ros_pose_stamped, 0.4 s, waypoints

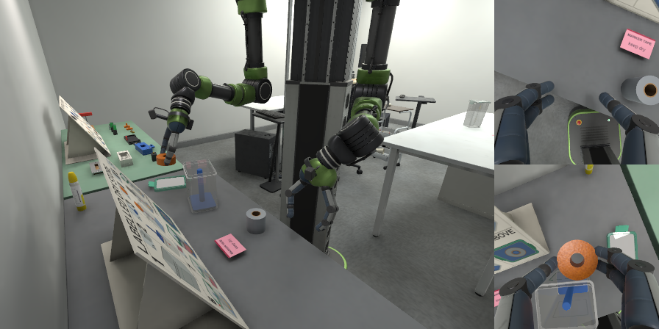R 480 -283 171, 29 -24 -93, -65 -76 -1, 50, tips 0 -34 145, 12 34 146, -12 33 146. L 458 165 83, 40 -6 -91, -14 -99 0, 67, tips 0 43 146, 12 -41 147, -12 -41 147. Base. Camera 989 316 457, -79 -48 -39, -51 86 -1
right_pose: {position: {x: 0.4800, y: -0.2831, z: 0.1712}, orientation: {x: 0.920, y: -0.341, z: 0.181, w: 0.064}}
right_gripper: {position: 0.0503}
right_thumb: {thumb_x: 0.0000, thumb_y: -0.0340, thumb_z: 0.1453}
right_index: {index_x: 0.0115, index_y: 0.0338, index_z: 0.1464}
right_middle: {middle_x: -0.0115, middle_y: 0.0330, middle_z: 0.1465}
left_pose: {position: {x: 0.4575, y: 0.1648, z: 0.0827}, orientation: {x: 0.976, y: -0.067, z: 0.207, w: 0.016}}
left_gripper: {position: 0.0668}
left_thumb: {thumb_x: 0.0000, thumb_y: 0.0427, thumb_z: 0.1455}
left_index: {index_x: 0.0115, index_y: -0.0412, index_z: 0.1467}
left_middle: {middle_x: -0.0115, middle_y: -0.0412, middle_z: 0.1467}
base: {forward: 0.0000, left: 0.0000, turn_left: 0.000}

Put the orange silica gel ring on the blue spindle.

right_pose: {position: {x: 0.4339, y: -0.2047, z: 0.1698}, orientation: {x: 0.926, y: -0.332, z: 0.168, w: 0.060}}
right_gripper: {position: 0.0353}
right_thumb: {thumb_x: 0.0000, thumb_y: -0.0259, thumb_z: 0.1438}
right_index: {index_x: 0.0115, index_y: 0.0263, index_z: 0.1455}
right_middle: {middle_x: -0.0115, middle_y: 0.0263, middle_z: 0.1455}
left_pose: {position: {x: 0.4573, y: 0.0545, z: 0.0946}, orientation: {x: 0.961, y: -0.175, z: 0.210, w: 0.041}}
left_gripper: {position: 0.0672}
left_thumb: {thumb_x: 0.0000, thumb_y: 0.0429, thumb_z: 0.1452}
base: {forward: -0.0001, left: 0.0001, turn_left: 0.000}
